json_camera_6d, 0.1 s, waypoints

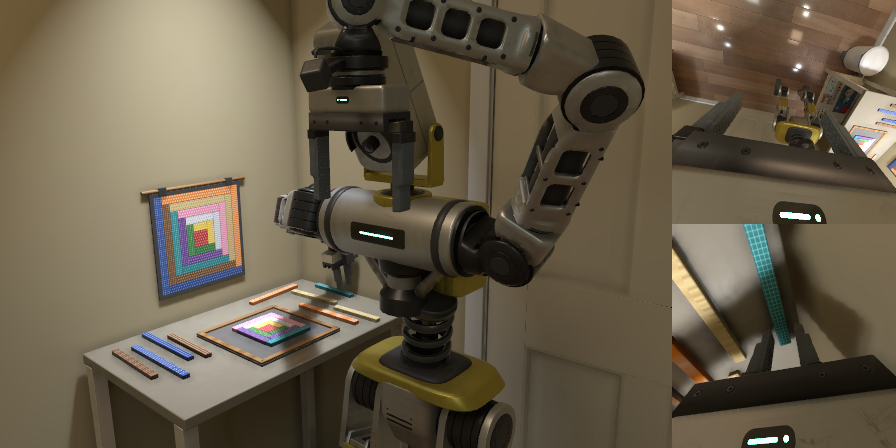R 26 185 1818, 15 93 34, 69 -34 64, 30. L 27 -34 669, 3 97 22, -72 -14 68, 110. Base. Camera 628, -3 -97 -22
{"right": {"position": [0.026, 0.185, 1.818], "rotation": [-0.707, -0.136, 0.693, 0.691, -0.342, 0.637], "gripper": 0.030}, "left": {"position": [0.027, -0.034, 0.669], "rotation": [-0.693, 0.181, -0.698, -0.720, -0.136, 0.680], "gripper": 0.110}, "base": [0.000, 0.000, 0.000]}

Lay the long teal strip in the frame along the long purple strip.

{"right": {"position": [0.027, 0.203, 1.820], "rotation": [-0.707, -0.138, 0.694, 0.691, -0.342, 0.637], "gripper": 0.030}, "left": {"position": [0.027, -0.034, 0.669], "rotation": [-0.693, 0.181, -0.698, -0.720, -0.136, 0.680], "gripper": 0.110}, "base": [0.000, 0.000, 0.000]}
